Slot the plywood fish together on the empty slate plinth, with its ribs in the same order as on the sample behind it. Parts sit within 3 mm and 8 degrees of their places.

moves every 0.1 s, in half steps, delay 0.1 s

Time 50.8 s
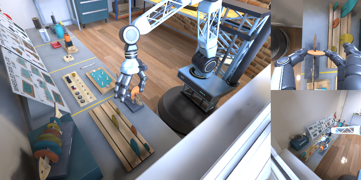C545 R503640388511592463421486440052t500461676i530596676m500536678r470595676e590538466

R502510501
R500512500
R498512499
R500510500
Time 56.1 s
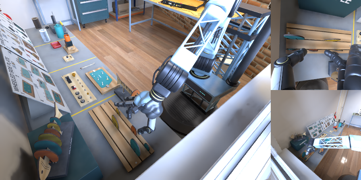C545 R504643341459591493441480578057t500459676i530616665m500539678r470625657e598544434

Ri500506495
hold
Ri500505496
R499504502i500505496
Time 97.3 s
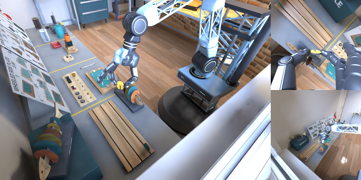C545 R485625390480593470402482509030t500471675i530595676m500525677r470596676e595536469

R505500549499444496500m500474490
R505502551501442496500
R504502553501440496500
R503506551501440496500
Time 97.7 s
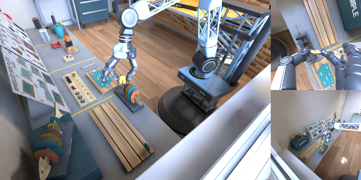C545 R487625400496594465407483467030t500471675i530594676m500525677r470595676e591536474

R502514546501448496500
R504522532501462496500
R502530517501480496500
R500532506501492498500
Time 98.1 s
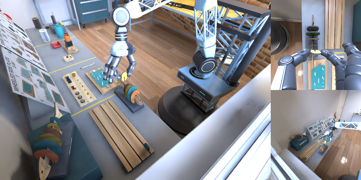C545 R488629407508594466420485442030t500471675i530594676m500525677r470595676e586538476

R499524504t500516494m500476491
R501512502t500510497i500499501m500485495r500498501
R500506500t500507498m500490497
R500502500r500499500
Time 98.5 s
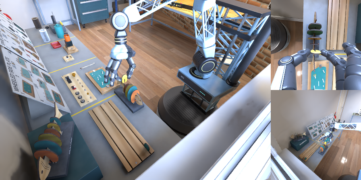C545 R488632408508594466421485441031t500471675i530594677m500525677r470594677e585539476

hold
Ri500501499
R500500500502500501500
R499502498502498499500
R497506497502498499500
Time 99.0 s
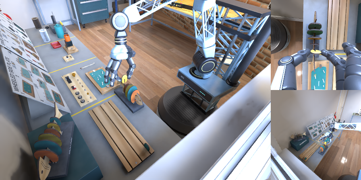C545 R488632408508594467421486441032t500471675i530594676m500526678r470593676e584539475

R498510499
R500510500
R500510500
R500512500
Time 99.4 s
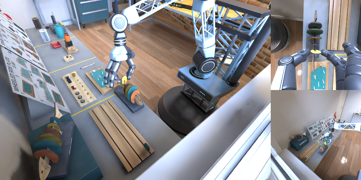C545 R487634407509594467421487440032t500471675i530594676m500526678r470593676e583539475

R500510500
R500510500
R500510500
R500510500
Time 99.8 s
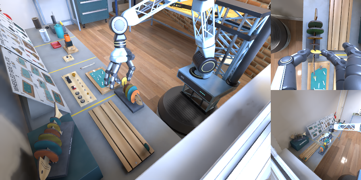C545 R487637407509594467421487440032t500471675i530594676m500526678r470593676e582540475

R500512500
R502512501
R502510501
R500510500
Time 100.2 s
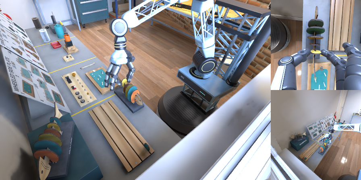C545 R488639407509594467421487440032t500471675i530594676m500526678r470593676e582540475

R500512500
R500512500
R500510500
R500510500
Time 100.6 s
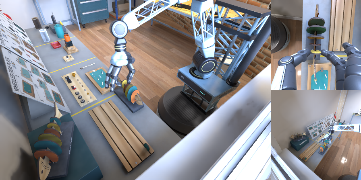C545 R487642407509594467421487440032t500471675i530594676m500526678r470593676e581540475

R500512500
R500512500
R500512500
R500510500
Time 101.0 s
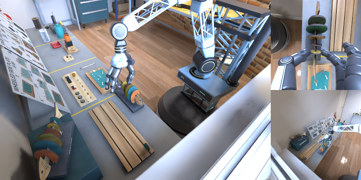C545 R487644407509594467421487440032t500471675i530594676m500526678r470593676e580540475

R500510500
R500510500
R500508500
R500508500t500508497m500487496r500501500
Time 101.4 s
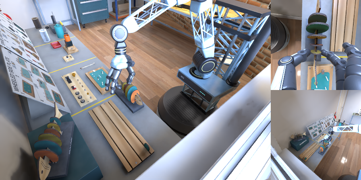C545 R487646407509594467421486440032t500471675i530594676m500526678r470593676e579541475

R500500500t500510497m500484495
hold
hold
hold
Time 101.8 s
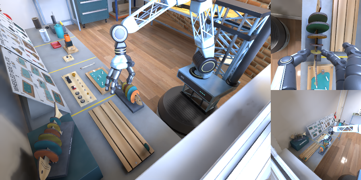C545 R487646407509594468421487440031t500471675i530594676m500526678r470595676e579541475

R500498500
hold
Rt500505499m500492498
R500498500t500501500m500499500
R500496500t500499500m500501500
hold
Rt500499500m500500499
R500498500t500499500m500501500
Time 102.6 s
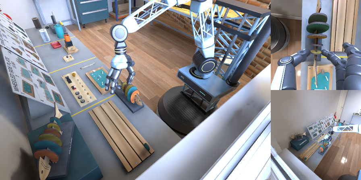C545 R487646407509594468421487440035t500469675i530594676m500528678r470595676e580541475

R502496501t500495500i500502499m500505500r500502499
Rt500491500i500515492m500509500r500515492
R500492500t500493500i500520489m500507500r500520489
R500482500t500497500i500520488r500520488
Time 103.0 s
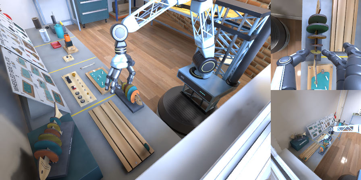C545 R488645407509594467421487440046t500464675i530602672m500534678r470602672e580540475

R501464498i500516489r500515489
R502442494500504500500i500511492r500511491
R509428475500514500500i500507494m500499500r500508493
R518428447501528498500t500504500i500502498m500493499r500502498
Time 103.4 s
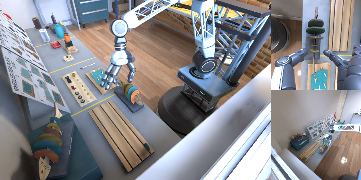C545 R488636406508594467420486442050t500462675i530623659m500536678r470622660e585539474

R528444420499542498500t500501500i500502498m500499500r500502498
R534468406499550498500t500503500m500495499r500501500
R537484400499554498500t500500501i500505496m500502501r500502499
R535496402498554499500
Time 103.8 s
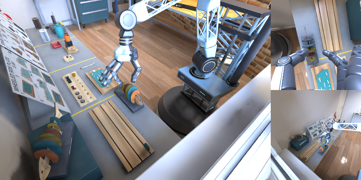C545 R494625389499594466405488471044t500464675i530621660m500532677r470625657e592536469

R536498406498552499500t500499500i500503497
R535498408498550499500m500501500
R533500409498548501500
R532500411496548501500
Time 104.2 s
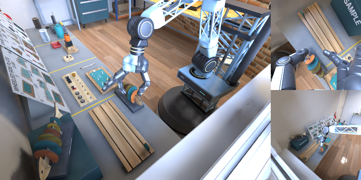C545 R501625369487594468401489509047t500464676i530625657m500534678r470624658e596536463

R530506413496546501500
R530512413498546499500
R532516413498546499500
R532524413498546501500
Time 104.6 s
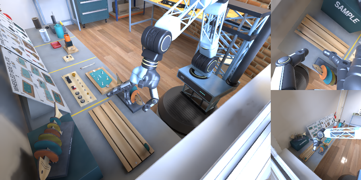C545 R508627350477594473410491543047t500464676i530625656m500534678r470624658e597538453

R532534413498548501500
R532546413498546501500
R531556417498544501500
R522558435497534503500
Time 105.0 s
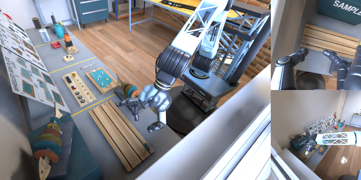C545 R514635332469593481430491571047t500464676i530625656m500534678r470624658e596544436

R512556464499520502500e493520459
R505544489
R501530498
R502514499498500501500
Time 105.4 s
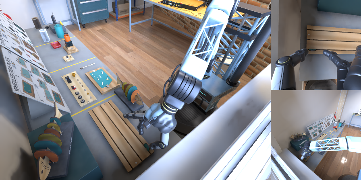C545 R517646325466593486440491580047t500464676i530625656m500534678r470624658e595547430

R499504502
R499502502
hold
hold
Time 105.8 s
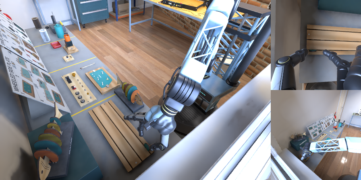C545 R517647325466593485441491580047t500464676i530625656m500534678r470624658e595547430

R502504499
R505512495
R508524494
R508534494
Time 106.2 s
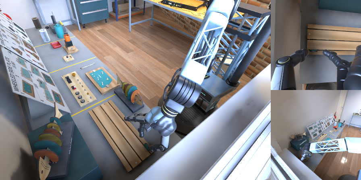C545 R518650324466593485441492580047t500464676i530625656m500534678r470624658e595547429

R505540497
R501538498t500501500m500498500
R500528500t500505500m500495500
R500518500t500508500m500491500
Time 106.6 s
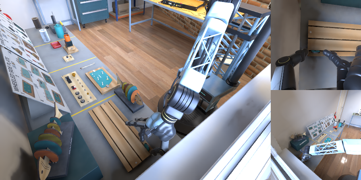C545 R518658323466593485441491580044t500464676i530625656m500532678r470624658e594549426

Rt500511500m500489500
Rt500502500i500499501m500497499
Rt500508498i500495504m500488496r500498501
Rt500514495i500493506m500478491r500495504
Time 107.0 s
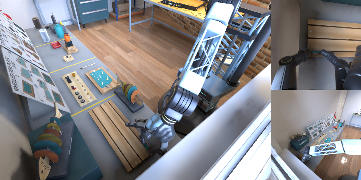C545 R518659323466593485441491580030t500471676i530624658m500524677r470623659e594549426

Rt500519493i500493506m500472489r500492507
R500498500i500492506r500493505
R500488500t500518494i500492506r500494504
R499474502i500492506r500495503
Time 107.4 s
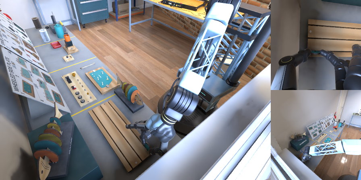C545 R518658323466593485441491580026t500473675i530614665m500522677r470612667e594549426

R499452504500498500500i500492505r500492505
R497432512500494500500i500492505r500492505
R487416534500484500500i500492505r500492505
R477410556500472500500i500492505
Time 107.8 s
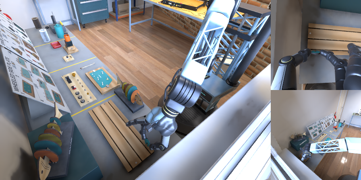C545 R517644326466593483436491576026t500473675i530605671m500523677r470603673e596545433

R470412575499464498500
R467420582499460498500
R466434588501456498500
R465448590501456498500
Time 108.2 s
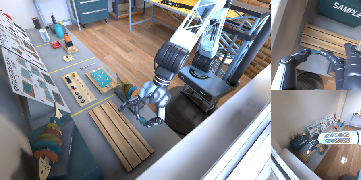C545 R511627343473592473417492554026t500473675i530599675m500523677r470601674e597538451

R465466592499456498500
R463484591499456498500
R463494590501454498500
R463500591501454496500
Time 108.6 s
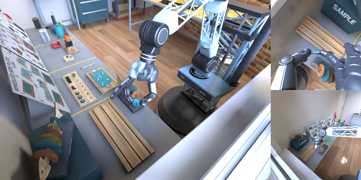C545 R503622362484592466403492524026t500473675i530599675m500523677r470601674e597536463

R462500593501454496500
R459500597501452498500
R459502597501450498500
R459502599501452498500
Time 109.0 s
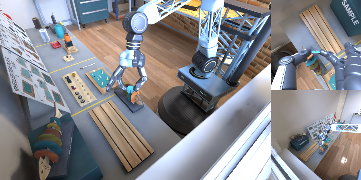C545 R495622383498593462401493488026t500473675i530599675m500523677r470601674e592536469

R459502597501452498500
R461504597502450499500
R462512593503452497500
R466524580503460497500
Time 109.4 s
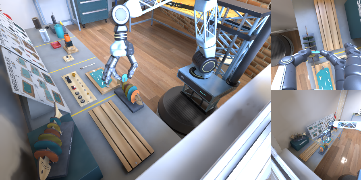C545 R487623403512593464412493454026t500473675i530599675m500523677r470601674e583539474

R473534563502468499500
R486542538502482499500
R494542515501492498500
R499532504
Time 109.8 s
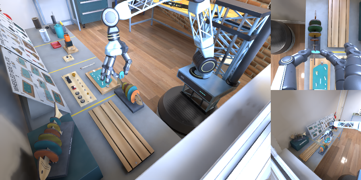C545 R484631412518593467420495440026t500473675i530599675m500523677r470601674e576542476

R499518502502500501500
hold
R501502498
hold
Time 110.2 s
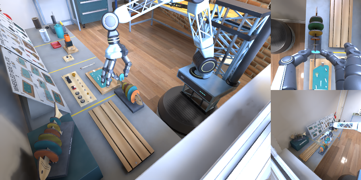C545 R483634412518593468420495440026t500473675i530599675m500523677r470601674e575543475

hold
hold
R502500499501502504500
R503504497502502507500
R502506499
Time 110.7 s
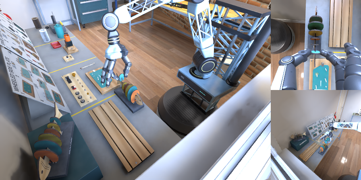C545 R484634412516593468420494441026t500473675i530599675m500523677r470601674e577542475

R500512500
R500512500
R500510500
R500512500
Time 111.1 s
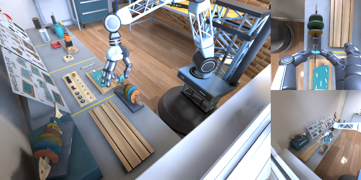C545 R484636412515594469420493441026t500473675i530599675m500523677r470601674e577542475

R500512500
R500510500
R500510500
R500510500
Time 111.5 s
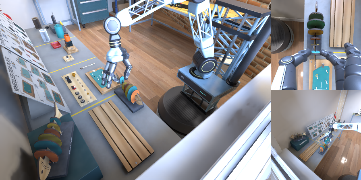C545 R484639412515594469420493441026t500473675i530599675m500523677r470601674e576542475

R500512500
R500512500
R500510500
R500510500
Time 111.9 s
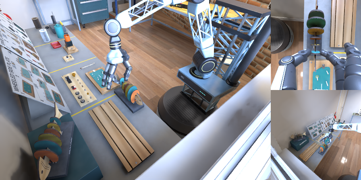C545 R484641412515594469420493441026t500473675i530599675m500523677r470601674e575543475

R500510500
R500512500
R500512500
R500510500
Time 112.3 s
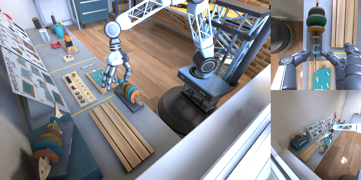C545 R484644412515594469420493441026t500473675i530599675m500523677r470601674e574543475

R500510500
R500508500
R500508500
hold
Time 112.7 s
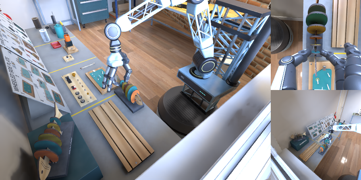C545 R483646412515594469420493441026t500473675i530599675m500523677r470601674e574543475

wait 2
Rt500512496m500483494
Rt500503499m500496499
R500500500t500499500m500501500
R500498500
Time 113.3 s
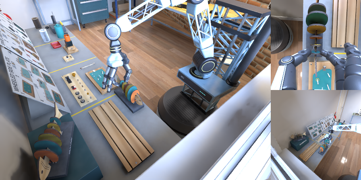C545 R483646412515594469420493441028t500473675i530599675m500524677r470601674e574543475

Rt500499500
R500498500t500499500m500500499
R500498500t500496500m500503500
R500494500t500492500i500511494m500508500r500510494
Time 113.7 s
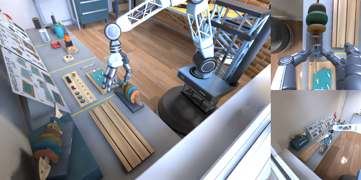C545 R483645412515594469420493441031t500471675i530599675m500525677r470601674e574543475

R502484501i500515491m500508501r500514491
R506468500t500498501i500513491m500503501r500513491
R518438501t500497501i500514489m500503501r500511492
R531410502t500495500i500512490m500506500r500511491
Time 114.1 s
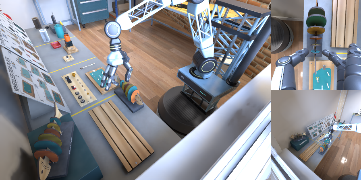C545 R484640412515594469420493441044t500465676i530611668m500532678r470614666e578541475

R542394505t500491500i500512490m500509500r500509493
R548392507t500489500i500509492m500511500r500506495
R546404506t500488500i500505496m500512500
R538426504i500505496
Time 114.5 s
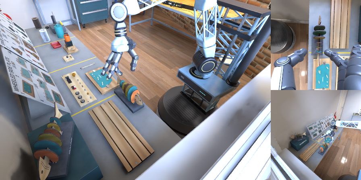C545 R494618413514594469420492441062t500456676i530621660m500542678r470624657e592536476

R522458502
R508482500
R502496501
hold
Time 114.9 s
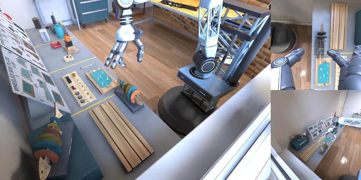C545 R498610414515594469420493441076t500449676i530623658m500549678r470625657e595535477

hold
hold
hold
hold
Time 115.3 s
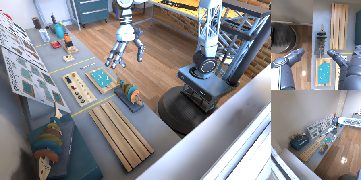C545 R498610414515594469420493441076t500449676i530623658m500549678r470625657e595535477

hold
hold
hold
hold
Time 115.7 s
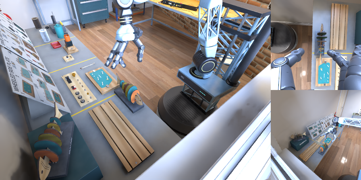C545 R498610414515594469420493441076t500449676i530623658m500549678r470625657e595535477

done
